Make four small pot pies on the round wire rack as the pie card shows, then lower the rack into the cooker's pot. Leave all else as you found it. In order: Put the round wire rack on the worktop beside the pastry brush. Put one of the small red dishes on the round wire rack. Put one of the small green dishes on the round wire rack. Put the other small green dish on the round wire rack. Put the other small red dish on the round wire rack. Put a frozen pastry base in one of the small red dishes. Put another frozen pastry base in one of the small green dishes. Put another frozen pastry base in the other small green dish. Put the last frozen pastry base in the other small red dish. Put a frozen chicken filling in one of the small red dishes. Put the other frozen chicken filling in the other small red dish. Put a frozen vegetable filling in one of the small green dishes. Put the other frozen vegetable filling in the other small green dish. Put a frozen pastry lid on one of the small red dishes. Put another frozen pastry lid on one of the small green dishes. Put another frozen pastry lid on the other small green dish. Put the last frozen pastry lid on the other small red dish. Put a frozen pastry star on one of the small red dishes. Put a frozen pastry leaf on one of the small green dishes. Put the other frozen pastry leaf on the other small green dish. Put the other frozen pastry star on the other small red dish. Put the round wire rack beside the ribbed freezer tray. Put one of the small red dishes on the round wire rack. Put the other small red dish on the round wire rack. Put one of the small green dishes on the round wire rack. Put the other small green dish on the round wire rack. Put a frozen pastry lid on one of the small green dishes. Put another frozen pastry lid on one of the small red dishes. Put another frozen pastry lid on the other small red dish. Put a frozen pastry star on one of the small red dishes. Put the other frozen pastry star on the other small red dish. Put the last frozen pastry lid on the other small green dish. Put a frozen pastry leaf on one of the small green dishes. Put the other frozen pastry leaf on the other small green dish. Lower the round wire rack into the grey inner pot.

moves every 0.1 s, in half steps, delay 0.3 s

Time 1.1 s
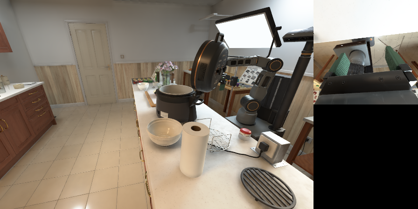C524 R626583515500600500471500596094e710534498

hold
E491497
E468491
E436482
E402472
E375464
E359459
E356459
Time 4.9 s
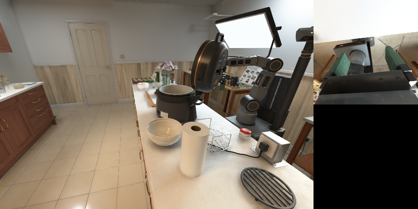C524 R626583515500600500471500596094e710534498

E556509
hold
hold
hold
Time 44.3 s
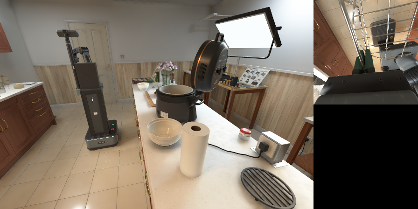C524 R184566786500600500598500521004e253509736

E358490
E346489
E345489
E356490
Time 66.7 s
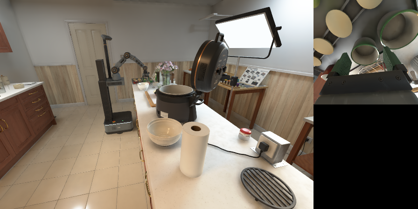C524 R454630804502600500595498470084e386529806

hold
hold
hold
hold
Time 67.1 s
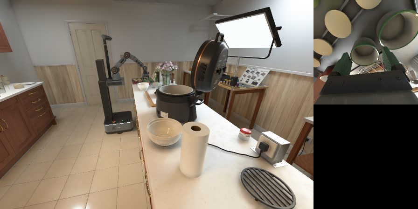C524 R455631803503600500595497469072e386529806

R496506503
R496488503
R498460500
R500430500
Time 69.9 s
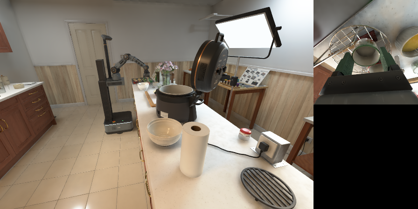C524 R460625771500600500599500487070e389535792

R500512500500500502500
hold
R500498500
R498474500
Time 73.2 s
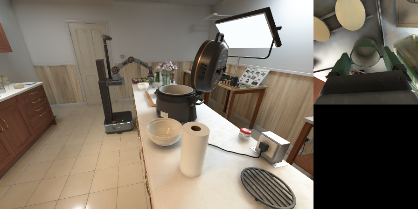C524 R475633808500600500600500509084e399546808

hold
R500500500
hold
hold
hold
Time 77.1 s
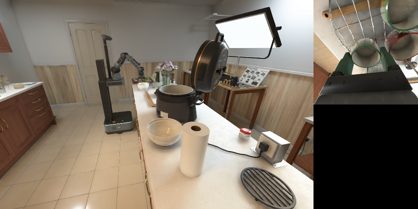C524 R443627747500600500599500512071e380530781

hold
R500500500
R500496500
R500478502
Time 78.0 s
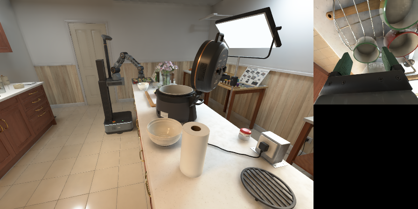C524 R441620749500600500599500511078e377526784

R446470580502508502500
R444476582502508500500
R445484584500508500500
R443490584500508502500
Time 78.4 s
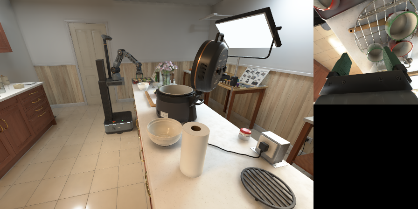C524 R431610764500600500600500506084e365515793

R445504584500508502500
R446518582502508502500
R454540568502508502500
R466556552
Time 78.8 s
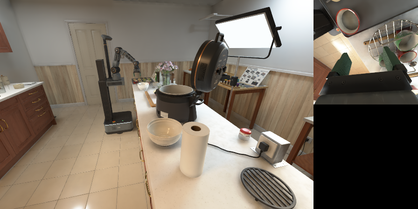C524 R420608782500600499600500500084e353509802

R481560531500504500500
R490552516
R495532505
hold
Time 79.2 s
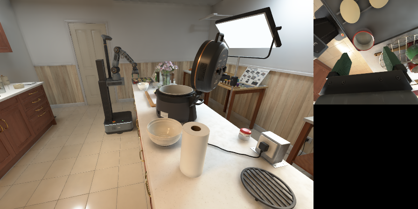C524 R412618793500600500600500496084e352509804

hold
hold
R502516502
R501534504
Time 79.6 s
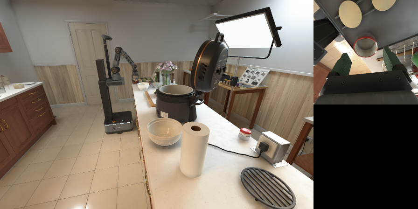C524 R412622794500600500600500496084e355510804

R501540504
R500536502
R500526500
R500516500
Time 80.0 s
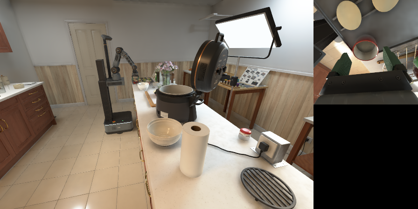C524 R412628795500600500600500496084e359512803

R500508500
hold
hold
R500500500500500500482
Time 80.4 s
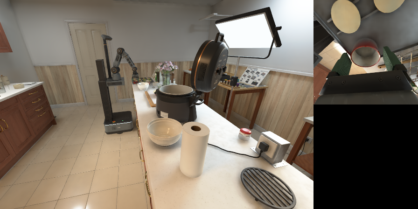C524 R412632795500600500600500496084e362513803

hold
hold
hold
hold
hold
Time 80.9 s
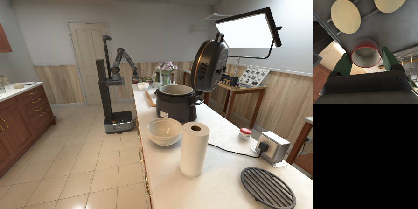C524 R412632795500600500600500496072e363513803

R500496500
R500478500
R500458500
R500432500
R500414498
R503402495
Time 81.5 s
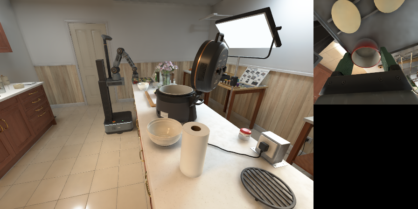C524 R412629795500600500600500496071e359512803

R510400488500504502500
R533420466500514502500
R556446442500522500500
R571468428500526500500
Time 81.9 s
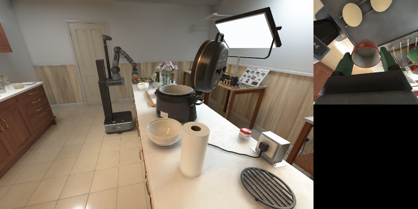C524 R412611794500600500600500495071e345508805

R575478423500526500500
R575484423500528500500
R571492426500528498500
R556528442500520498500
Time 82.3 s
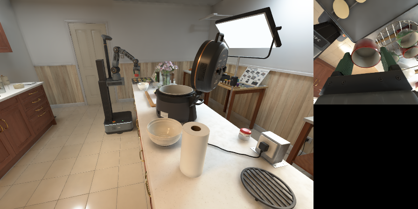C524 R424600782500600500598500479071e354510801

R537568464498512498500
R519592483498508500500
R507594495
R500580500
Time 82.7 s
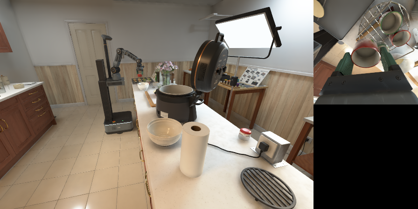C524 R437603768500600501593500463071e367516794

R500558502
R498532502
hold
hold
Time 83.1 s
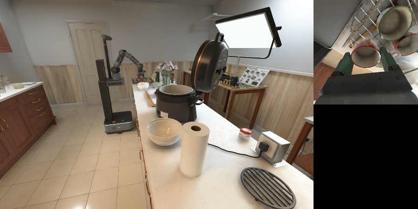C524 R438620767500600500592501461071e374522791

hold
R502512500
R502522502
R502522502
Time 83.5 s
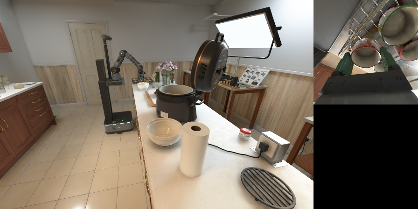C524 R438623767500600500592500461071e375522791

R500514500500498500510
R500506500500498498507
R500502500
hold
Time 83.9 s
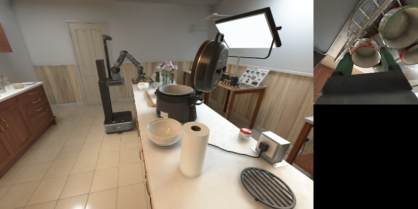C524 R439627767500600500592500461071e377524791

hold
hold
R498496500
R500474500
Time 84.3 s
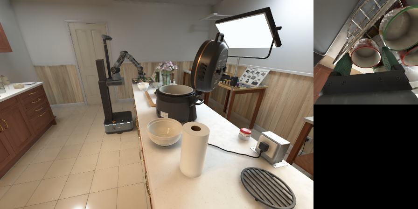C524 R439628767500600500592500462078e377524791

R500446500500500500491
R497420507500498500500
R495410519500494500500
R490424550500484500500
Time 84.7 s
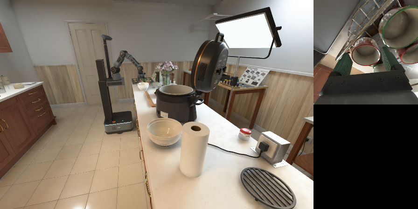C524 R439622767500600500592500462078e374522792

R485452579500474502500
R479486599500468502500
R478510605500464500500
R479524607500464500500
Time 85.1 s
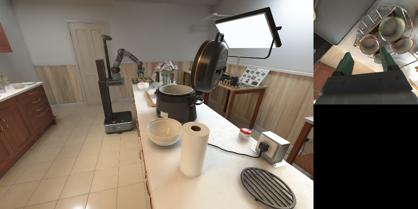C524 R437607777500600500596500472069e365515798

R479528607502464500500
R480532604502464502500
R479540599500466502500
R483558586500472500500
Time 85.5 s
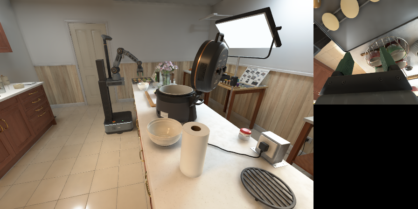C524 R432610799500600500600500498069e362513805

R488574565502478500500
R494574537502488500500
R497562517502494500500
R499534506
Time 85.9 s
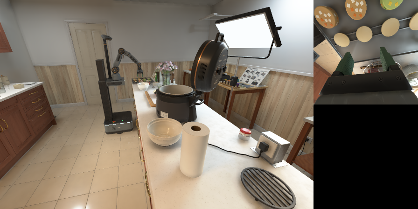C524 R429622817500600500598500519069e366515811

R500512502
hold
hold
R501508496488500498500
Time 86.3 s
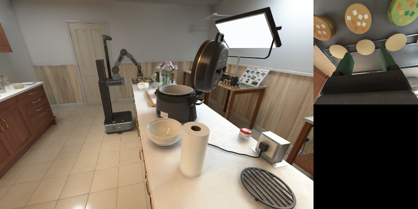C524 R428630819500600500598500522069e371517813

R501514494475500494500
R501516494468502493500
R501516494468502493500
R501522492468500493500
R503526493470500493500
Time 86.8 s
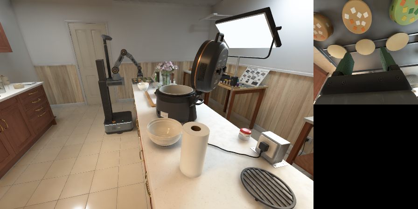C524 R428632819503599489598500522069e372518816

R502522498481500495500
R502514500491500497500
R500508498
R500506500
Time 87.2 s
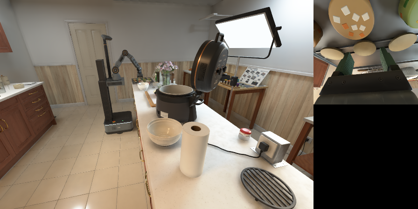C524 R429637817507595468598500522069e376522820

R500504500
hold
R500500500500500500474
hold
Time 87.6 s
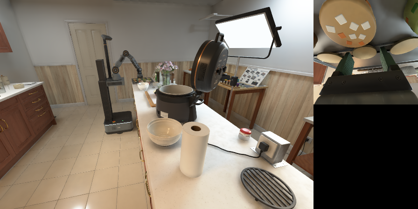C524 R429638817507594466598500522069e377523821

hold
hold
hold
hold
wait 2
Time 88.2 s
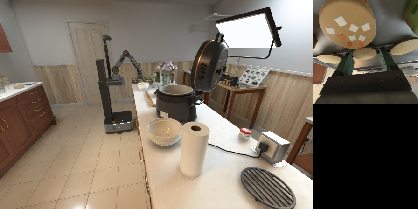C524 R429638817507594466598500522059e377523821

R500496500
R500480500
R500456500
R498430498500500500497
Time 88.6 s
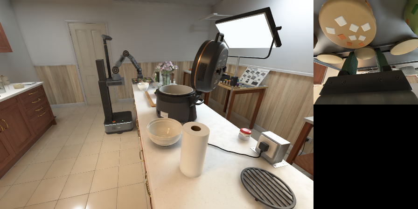C524 R429638817507594466598500522047e377522821

R498410498
R500398498
R503394493
R514400475
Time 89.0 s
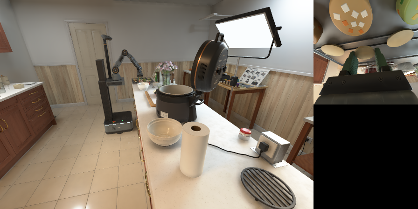C524 R429627817508594467598500522045e368516818

R525410453
R537436429500502502500
R547462413500504500500
R551488405
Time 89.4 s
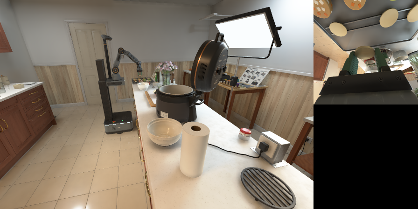C524 R431606814508594467598500522045e357511814

R553504402500502500500
R551516403500502500500
R551524405
R551528405498502498500
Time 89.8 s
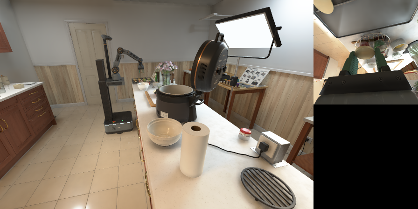C524 R440599796507594467598500520045e363513808

R553530404
R553532404498502500500
R552534407500504500500
R548534411
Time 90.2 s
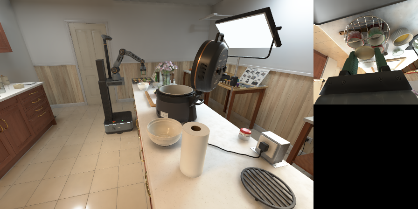C524 R451604775506594467598500519045e374519801

R543534418
R534536436
R526536457498502498500
R513524480
